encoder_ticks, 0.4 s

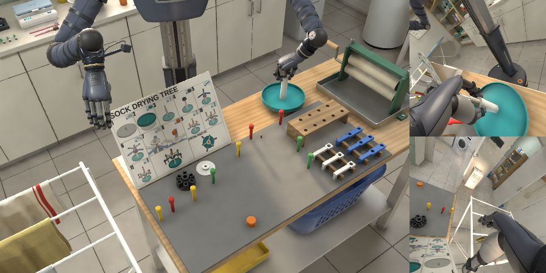R joints 35 38 -25 116 33 -94 35, 545 -240 1196, 0 0 -100, 100 0 0, 96, tips 15 -12 123, 21 106 124, 4 106 125, -13 107 122, -28 104 102. L joints -44 52 25 102 93 -85 -112, 204 435 989, 0 1 -100, 17 98 1, 18, tips 17 -30 124, 24 -62 125, 7 -64 125, -10 -41 57, -21 -40 52. Torso joints 936. Base. Camera 1489 -6 1984, -71 5 -71, 12 99 -5
2442,2483,1763,3362,2423,980,2442,96,15,-12,123,21,106,124,4,106,125,-13,107,122,-28,104,102,1543,2643,2333,3214,3105,1079,777,18,17,-30,124,24,-62,125,7,-64,125,-10,-41,57,-21,-40,52,936,0,0,2048

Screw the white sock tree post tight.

2443,2483,1763,3360,2424,981,2441,96,15,-12,123,21,106,124,4,106,125,-13,107,122,-28,104,102,1606,2714,2234,3204,3088,1026,656,3,14,-45,119,23,-56,123,6,-57,122,-10,-41,57,-21,-41,51,936,0,0,2048
